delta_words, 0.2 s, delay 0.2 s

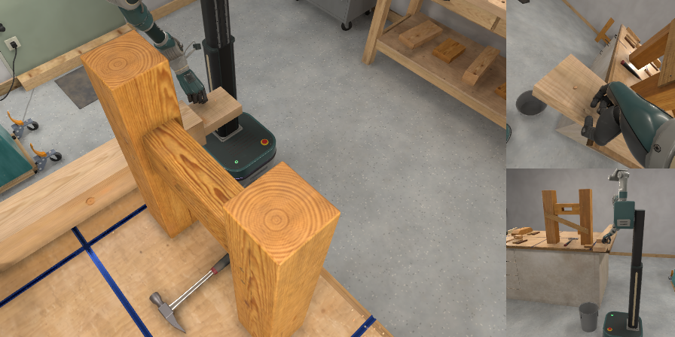R -231 1204 1169, 1 100 -1, 67 -2 -75, 9, tips 18 30 106, 18 65 108, 6 43 74, -10 41 66, -21 39 59. Camera 2204, -1 82 57, 100 1 0

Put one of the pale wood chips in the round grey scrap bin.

R right 3 down 8 near 1 tipnear 2 ccw 1 tipright 1 open 1t500499500i500499499m500500500r500500500l500500500
